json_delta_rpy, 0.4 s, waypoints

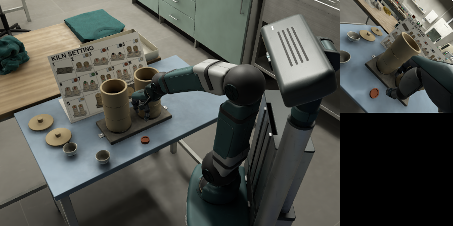R 351 -266 149, 1 -1 -100, 71 -70 1, 26, tips 15 18 124, 15 76 125, 7 43 74. Base. Camera 156 680 1006, 7 -75 -66, -100 -9 0

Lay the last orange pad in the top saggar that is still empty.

{"arm": {"position": {"x": -8.7, "y": -0.2, "z": -90.7}, "rotation": {"roll": 0.1, "pitch": 0.1, "yaw": -0.8}, "grip": 0.28, "thumb": {"thumb_x": 0.1, "thumb_y": -0.2, "thumb_z": 0.0}, "middle": {"middle_x": 0.0, "middle_y": 0.0, "middle_z": 0.1}}}
